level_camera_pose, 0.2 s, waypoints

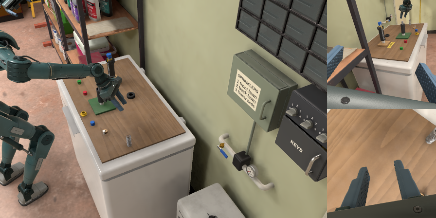R -184 1005 1162, 51 85 -11, -20 0 -98, 38. L -827 865 1878, 81 7 -59, -56 41 -72, 110. Base. Camera 1142, 0 66 75, 100 -1 0
R454751541551585489480500402038 L293716719581507441444541428110 B500500500

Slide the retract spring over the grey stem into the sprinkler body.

R457754527551584485473499404038
